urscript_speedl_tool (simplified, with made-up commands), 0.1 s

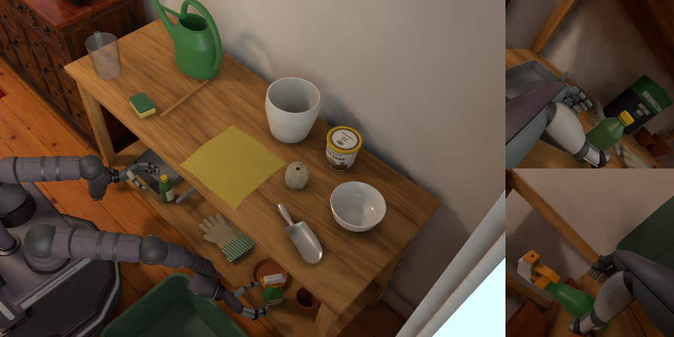R 77 1787 773, 94 17 30, 31 0 -95, 86, tips 15 -9 140, 21 92 141, 4 93 140, -12 93 136, -28 96 121. L -423 1770 1324, 90 14 -40, -41 2 -91, 86, tips 15 8 139, 21 -93 140, 4 -93 140, -12 -93 136, -27 -96 121. Camera 2106, 2 79 62, 100 -2 0

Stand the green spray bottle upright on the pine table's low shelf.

right: speedl(in_tool([0.018, 0.000, -0.078, 0.00, 0.00, 0.00]), a=5)
right: rq_move(62)
right: set_thumb([0.000, 0.000, 0.000])
right: set_index([0.000, 0.000, 0.000])
right: set_middle([0.000, 0.000, 0.000])
right: set_ring([0.000, 0.000, 0.000])
right: set_little([0.000, 0.000, 0.000])
left: speedl(in_tool([0.000, 0.000, 0.000, 0.00, 0.00, 0.00]), a=5)
left: rq_move(63)
left: set_thumb([0.000, 0.000, 0.000])
left: set_index([0.000, 0.000, 0.000])
left: set_middle([0.000, 0.000, 0.000])
left: set_ring([0.000, 0.000, 0.000])
left: set_little([0.000, 0.000, 0.000])
